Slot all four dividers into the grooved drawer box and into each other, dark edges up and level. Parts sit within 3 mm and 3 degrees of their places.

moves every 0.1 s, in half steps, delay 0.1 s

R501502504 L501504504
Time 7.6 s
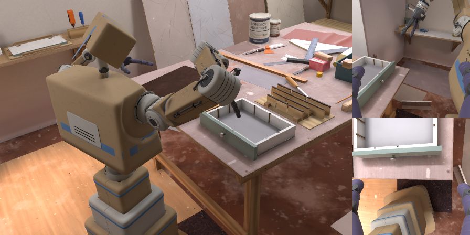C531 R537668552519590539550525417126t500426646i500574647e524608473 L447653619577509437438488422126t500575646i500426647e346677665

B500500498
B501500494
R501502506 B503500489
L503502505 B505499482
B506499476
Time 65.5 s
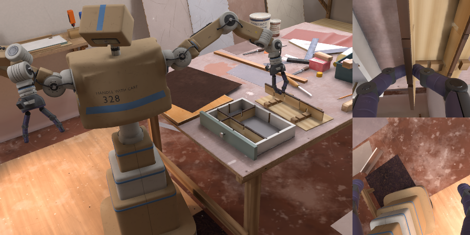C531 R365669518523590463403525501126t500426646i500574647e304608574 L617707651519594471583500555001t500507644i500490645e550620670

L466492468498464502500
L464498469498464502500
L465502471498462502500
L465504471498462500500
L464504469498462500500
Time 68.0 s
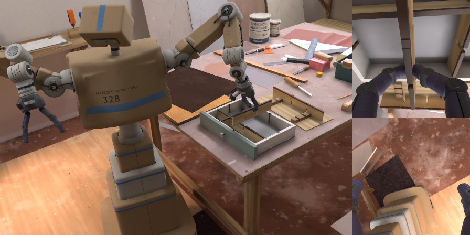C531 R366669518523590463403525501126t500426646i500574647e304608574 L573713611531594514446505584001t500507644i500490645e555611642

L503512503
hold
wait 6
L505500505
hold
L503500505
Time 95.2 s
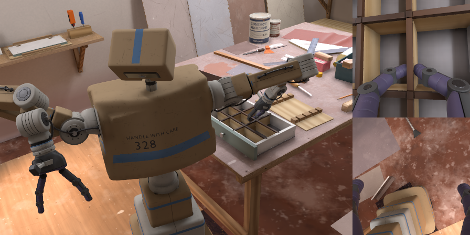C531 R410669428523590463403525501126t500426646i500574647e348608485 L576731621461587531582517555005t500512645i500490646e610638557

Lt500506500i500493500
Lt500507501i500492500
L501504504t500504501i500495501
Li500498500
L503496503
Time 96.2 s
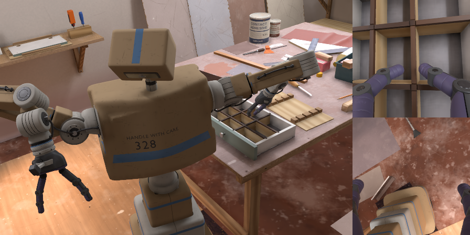C531 R410669429523590463403525501126t500426646i500574647e348608485 L577719619462587531582516555020t500518646i500482646e609632551

L517424482
L517428484
L515438486
R503500505 L512450489
L509468494
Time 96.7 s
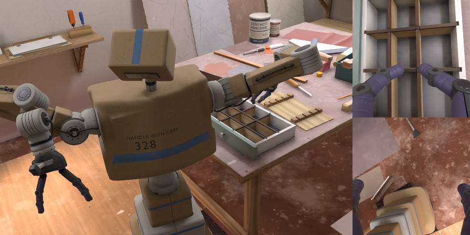C531 R410669429523590463403525501126t500426646i500574647e348608485 L580701614462587531582516555020t500518646i500482646e607623541

L506486501
hold
hold
hold
B497500501
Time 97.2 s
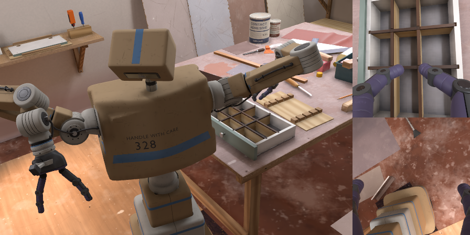C531 R410669429523590463403525501126t500426646i500574647e348608485 L581699614462587531582517555020t500518646i500482646e606622541

B489500504
B478500507
B465500511
B454499515
B445499518
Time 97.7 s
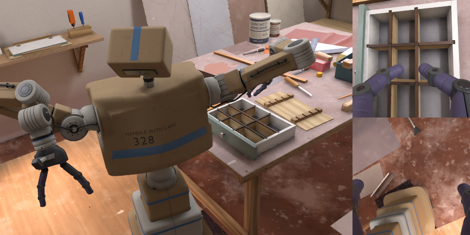C531 R408669442525590464403525497126t500426646i500574647e345609495 L572699634460587529579517558020t500518646i500482646e601623559

B439499520
B435499521
B433498522
B433498522
B436499521
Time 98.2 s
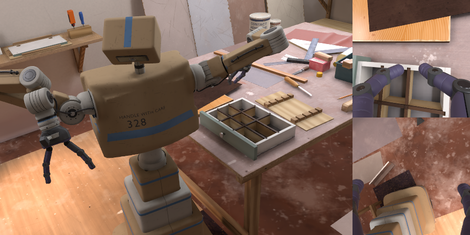C531 R404669466527590466404525491126t500426646i500574647e336609516 L554699668458587527575517564020t500518646i500482646e587622599

L500504508 B440499520
B449500517
B459501514
B472501510
B484501506
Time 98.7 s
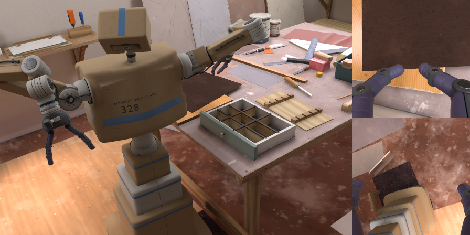C531 R399669487529590467404526485126t500426646i500574647e329610530 L537699698457587524571517568020t500518646i500482646e574622626

hold
hold
hold
hold
hold
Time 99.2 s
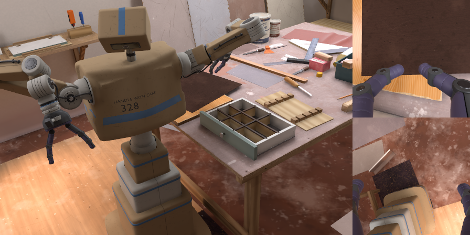C531 R399669487529590468404526485126t500426646i500574647e328610531 L537699698457587524571517568020t500518646i500482646e574622628

hold
hold
L512506508500506500500
L523510513502514500500
L539514520504524499500
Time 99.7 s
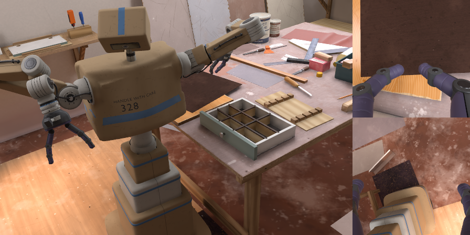C531 R399669487529590468405526485126t500426646i500574647e328610531 L539699699458587526574516565020t500518646i500482646e574622627

L548514524504530499500
L555516527506534499500
L557518528506536499500
L560520530506536499500e500500492
L560520532505538497500e499496496
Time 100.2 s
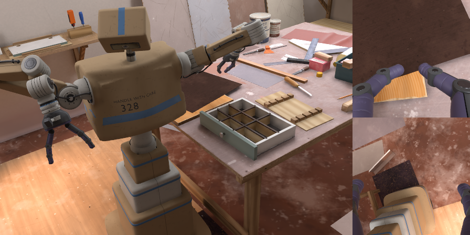C531 R399669487529590468405526485126t500426646i500574647e328610531 L553703706469586541590513541020t500518646i500482646e575624625

L560520530505538497500
L560520530505538497500
L560518530505538497500
L560518532505538495500e500502510
L560518530505538495500e498496517
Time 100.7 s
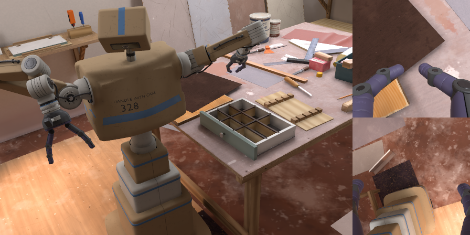C531 R399669487529590468405526485126t500426646i500574647e328610531 L569707713487584552599510509020t500518646i500482646e575626626

L560520532505538495500e498500521
L558520532505538495500e501510522
L560520532503538495500
L560518532503538493500
L560518532503538493500
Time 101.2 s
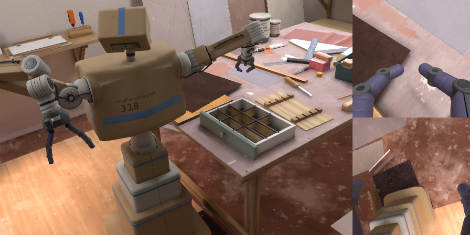C531 R399669487529590468405526485126t500426646i500574647e328610531 L585711721509582556597506476020t500518646i500482646e576628634

L558520530503538493500
L558520532503538493500
L558522532503536493500
L561524536503536493500
L563530537501538494500
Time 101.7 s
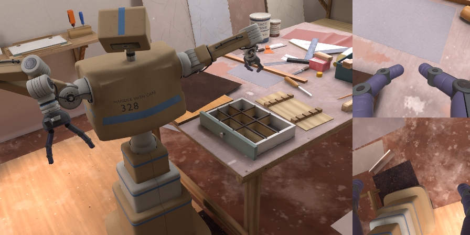C531 R399669487529590468405526485126t500426646i500574647e328610531 L603716730533580550582503443020t500518646i500482646e575636645

L562538540501538494500
L550552534499528494500
L539562528499516496500
L525556519501508496500
L514544515
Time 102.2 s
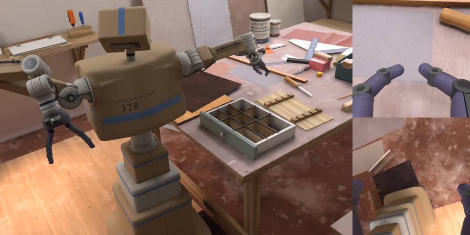C531 R399669487529590468405526485126t500426646i500574647e328610531 L614728737544579543570500429020t500518646i500482646e570650658

L506524509
L501512504
L500504502
hold
L501506504
L503514505
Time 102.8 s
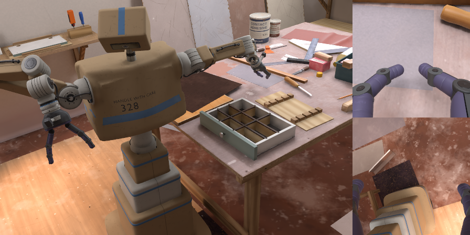C531 R399669487529590468404526485126t500426646i500574647e328610531 L614730737544578543570500429020t500518646i500482646e570652660

L506524507
L508538510498498502500
L511546514
L510544516
L507534513
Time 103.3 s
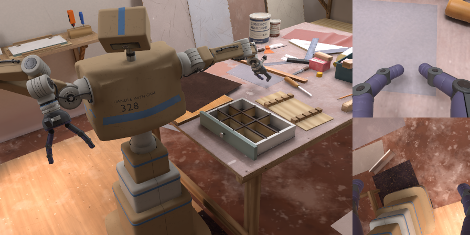C531 R399669487529590468405526485126t500426646i500574647e328610531 L617738740543579543571500429020t500518646i500482646e566660664

L506524509
L505516505
L503510503
hold
Lt500502501
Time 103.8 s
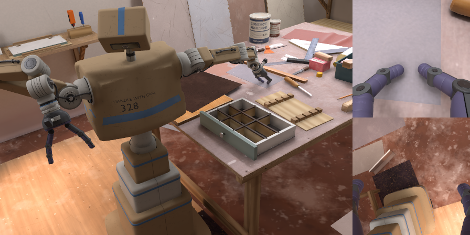C531 R399669487529590468405526485126t500426646i500574647e328610531 L617741740543579543571500429019t500518646i500482646e564663666

Li500500501
hold
L500508502
hold
L504508499t500502501i500499501
L505508497
L510506490i500498500
L513508485
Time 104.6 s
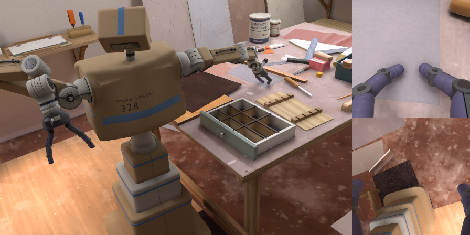C531 R399669487529590468405526485126t500426646i500574647e328610531 L618740739543579544571500429021t500519646i500481647e565662665

L517508482
L516506480
L516506480i500501500
L515506482t500503500
L512506487
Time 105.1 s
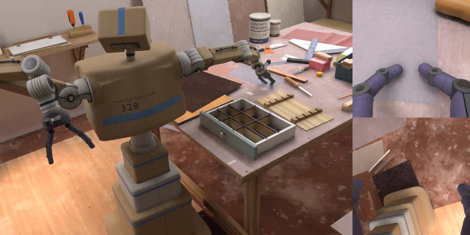C531 R399669487529590468404526485126t500426646i500574647e328610531 L622740734543579544571500429021t500518646i500481647e567659662

L508506492
Li500502499
hold
Lt500498500i500505499
L500506502t500495498i500508497
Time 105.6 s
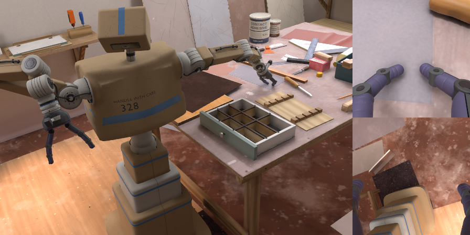C531 R399669487529590468404526485126t500426646i500574647e328610531 L623741733543579544571500429020t500519646i500483646e568659662

L500502502t500491497i500512496
L498488502t500500501i500496501
L498468502t500504502
L493448497i500492503
L488434490
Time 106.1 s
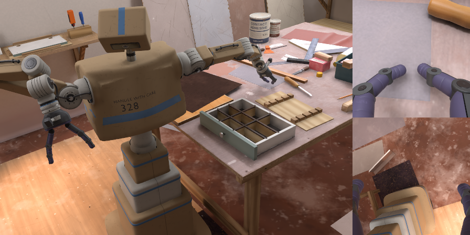C531 R399669487529590467404526485126t500426646i500574647e328610531 L622732732543579544571500429019t500518646i500483646e570653659

L482422482
L476418477
L472418475
L472420475
L474424475
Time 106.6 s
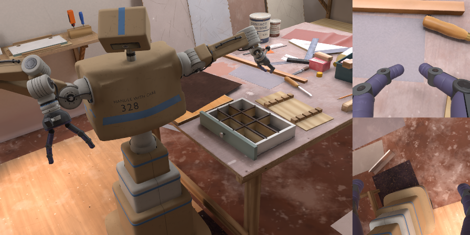C531 R399669487529590467404525485126t500426646i500574647e328610531 L616713726544579544571500429020t500519646i500482647e574635648

L477428478
L480442482
L485458487
L492478493
L498494500
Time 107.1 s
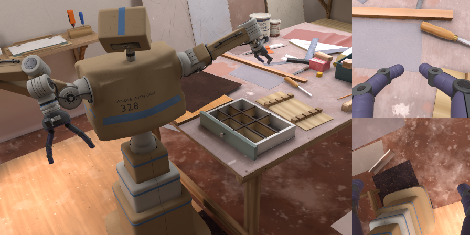C531 R399669487529590468404526485126t500426646i500574647e328610531 L611698722543579544571500429020t500519646i500482647e573627641

hold
hold
hold
hold
hold
